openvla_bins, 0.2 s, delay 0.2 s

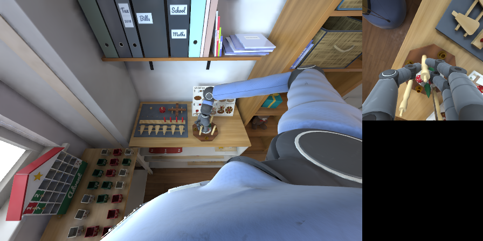R 175 71 1016, 1 60 80, -45 -71 54, 3, tips 0 -13 176, 15 15 177, -15 9 178. Base. Head -23 53. Camera 981, 0 -60 -80

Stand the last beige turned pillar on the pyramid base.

127 128 128 128 142 147 0 128 123 130 128 135 131 128 129 129 128 128 128 128 128
